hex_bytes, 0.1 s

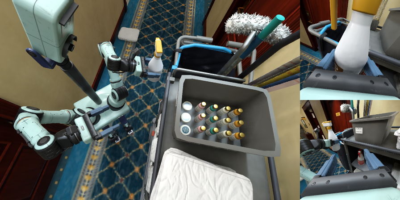R -132 537 149, 83 18 53, 54 -3 -84, 84. L 63 608 446, 94 31 13, 14 0 -99, 81. Camera 1956, 4 92 39, 100 -5 0

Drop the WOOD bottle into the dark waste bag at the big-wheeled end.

8008008008008008001C48F37578BA7C47E081432F
